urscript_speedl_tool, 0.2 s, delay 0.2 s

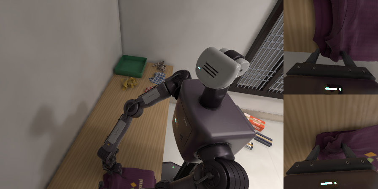R -161 1076 332, 5 100 -1, 98 -5 -21, 75. L -209 1077 137, 5 100 -1, 98 -5 -21, 74. Base. Camera 1145, 2 70 71, 100 -2 0

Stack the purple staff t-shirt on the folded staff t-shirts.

speedl(in_tool([-0.003, -0.004, -0.032, 0.00, 0.00, 0.00]), a=5) # right
rq_move(82) # right
speedl(in_tool([0.001, -0.005, -0.033, 0.03, -0.02, 0.00]), a=5) # left
rq_move(83) # left
set_base([0.000, 0.000, 0.00])
